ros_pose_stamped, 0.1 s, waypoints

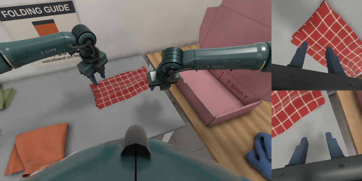R 490 -96 882, 34 5 -94, 18 -98 1, 40. L 523 165 896, 9 0 -100, 82 -56 7, 40. Base. Head 0 50. Camera 106 0 1313, 64 0 -76, 0 -100 0
right_pose: {position: {x: 0.4898, y: -0.0963, z: 0.8821}, orientation: {x: -0.980, y: -0.089, z: -0.177, w: 0.010}}
right_gripper: {position: 0.0397}
left_pose: {position: {x: 0.5232, y: 0.1654, z: 0.8963}, orientation: {x: 0.882, y: 0.468, z: 0.041, w: 0.020}}
left_gripper: {position: 0.0403}
base: {forward: 0.0000, left: 0.0000, turn_left: 0.000}
head: {pan: 0.000, tilt: 0.871}

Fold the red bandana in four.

right_pose: {position: {x: 0.4900, y: -0.0955, z: 0.8822}, orientation: {x: -0.980, y: -0.088, z: -0.177, w: 0.008}}
left_pose: {position: {x: 0.5235, y: 0.1656, z: 0.8957}, orientation: {x: 0.882, y: 0.468, z: 0.041, w: 0.020}}
base: {forward: 0.0011, left: 0.0025, turn_left: -0.011}
head: {pan: 0.004, tilt: 0.871}
